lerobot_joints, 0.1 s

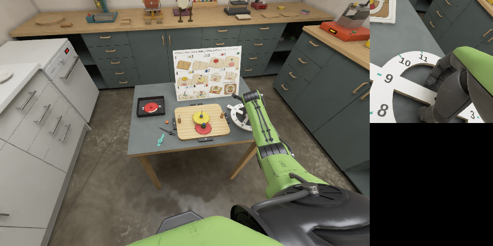R joints 29 33 63 -71 52, 567 -522 31, 0 0 -100, 46 -89 0, 38, tips 15 20 124, 24 74 125, 6 73 125, -10 40 66. Torso joints 771. Base. Camera 122 -21 669, 59 -17 -79, -27 -96 0
{"j1.pos": 28.6, "j2.pos": 32.6, "j3.pos": 62.7, "j4.pos": -70.7, "j5.pos": 51.7, "grip.pos": 40, "thumb_x.pos": 15.1, "thumb_y.pos": 20.2, "thumb_z.pos": 124.2, "index_x.pos": 23.8, "index_y.pos": 74.0, "index_z.pos": 125.1, "middle_x.pos": 6.1, "middle_y.pos": 73.3, "middle_z.pos": 124.9, "ring_x.pos": -10.5, "ring_y.pos": 40.3, "ring_z.pos": 65.9, "t1.pos": 771.3, "forward.pos": 0.0, "left.pos": 0.0, "turn_left.pos": 0.0}

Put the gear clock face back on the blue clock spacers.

{"j1.pos": 28.5, "j2.pos": 32.3, "j3.pos": 61.3, "j4.pos": -69.0, "j5.pos": 51.4, "grip.pos": 32, "thumb_x.pos": 15.0, "thumb_y.pos": 24.5, "thumb_z.pos": 124.2, "index_x.pos": 23.8, "index_y.pos": 70.7, "index_z.pos": 125.1, "middle_x.pos": 6.1, "middle_y.pos": 70.1, "middle_z.pos": 124.9, "ring_x.pos": -10.5, "ring_y.pos": 40.3, "ring_z.pos": 66.0, "t1.pos": 771.3, "forward.pos": 0.0, "left.pos": 0.0, "turn_left.pos": 0.0}
